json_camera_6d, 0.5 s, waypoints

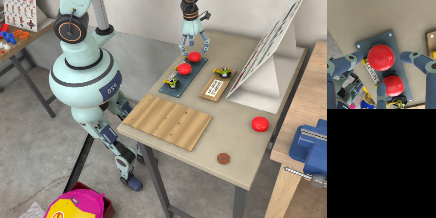R 132 -262 1146, 16 67 72, 13 71 -69, 72, tips 0 -44 146, 38 22 146, -39 22 146. Base. Camera 744, -16 -67 -72
{"arm": {"position": [0.132, -0.262, 1.146], "rotation": [0.979, -0.204, -0.023, 0.133, 0.712, -0.690], "gripper": 0.072, "thumb": [0.000, -0.044, 0.146], "index": [0.038, 0.022, 0.146], "middle": [-0.039, 0.022, 0.146]}, "base": [0.000, 0.000, 0.000]}

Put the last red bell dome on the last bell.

{"arm": {"position": [0.132, -0.262, 1.145], "rotation": [0.979, -0.204, -0.022, 0.133, 0.712, -0.690], "gripper": 0.073, "thumb": [0.000, -0.044, 0.146], "index": [0.039, 0.021, 0.146], "middle": [-0.039, 0.022, 0.146]}, "base": [0.006, 0.000, 0.000]}
